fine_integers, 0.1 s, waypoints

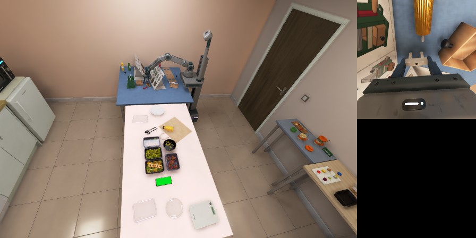R 735 -107 45, 12 -29 -95, 90 43 -1, 56. Base. Camera 877 2085 1430, -25 -65 -72, -97 22 13
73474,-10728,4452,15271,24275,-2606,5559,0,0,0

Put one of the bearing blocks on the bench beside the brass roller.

73497,-10726,3941,15279,24270,-2606,4563,82,0,-1
